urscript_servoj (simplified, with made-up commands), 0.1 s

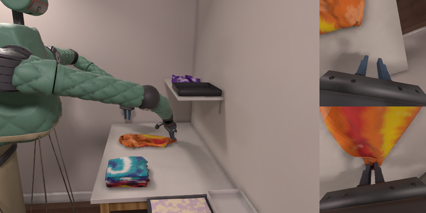R joints 76 -14 -115 54 -104 45 -115, 824 389 818, 28 25 -92, -27 95 18, 11. L joints 6 90 -37 112 77 -62 76, 520 638 894, 0 0 -100, -76 64 0, 26. Torso joints 822. Base. Camera 442 -1068 1472, 19 94 -27, 98 -19 2
right: servoj([1.3255, -0.2373, -2.0038, 0.9395, -1.8152, 0.7926, -2.0054])
right: rq_move(229)
left: servoj([0.1085, 1.5734, -0.6437, 1.9580, 1.3398, -1.0763, 1.3184])
left: rq_move(194)
set_torso([0.822])
set_base([0.000, 0.000, 0.0000])

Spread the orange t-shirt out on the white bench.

right: servoj([1.3336, -0.2344, -1.9988, 0.9463, -1.8092, 0.7987, -2.0108])
right: rq_move(161)
set_base([0.000, 0.000, 0.0004])
